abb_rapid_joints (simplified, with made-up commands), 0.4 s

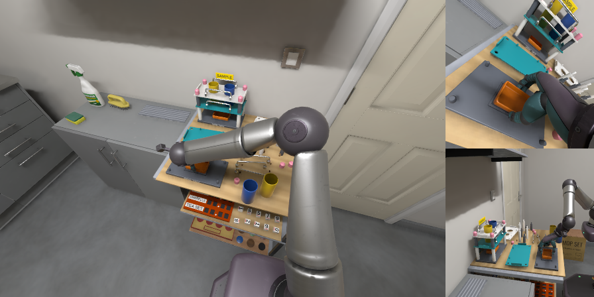R joints -22 49 51 94 93 -64 -70, 438 419 889, 2 2 -100, 100 -1 2, 56, tips 15 11 125, 24 82 125, 6 82 126, -10 42 59, -22 40 54. Torso joints 634. Base. Camera 17 178 1517, 64 19 -75, 28 -96 0
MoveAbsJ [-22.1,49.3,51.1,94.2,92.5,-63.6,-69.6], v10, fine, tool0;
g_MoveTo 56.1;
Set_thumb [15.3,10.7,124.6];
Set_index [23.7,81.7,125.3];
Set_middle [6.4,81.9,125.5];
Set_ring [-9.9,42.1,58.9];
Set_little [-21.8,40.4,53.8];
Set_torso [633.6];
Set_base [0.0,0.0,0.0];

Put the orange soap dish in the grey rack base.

MoveAbsJ [-22.2,49.7,50.8,94.3,91.9,-63.2,-69.0], v20, fine, tool0;
g_MoveTo 55.6;
Set_thumb [15.3,10.3,124.7];
Set_index [24.0,82.3,125.4];
Set_middle [6.2,82.8,125.2];
Set_ring [-9.9,42.1,57.9];
Set_little [-21.3,40.8,52.3];
Set_base [-0.1,0.1,0.0];
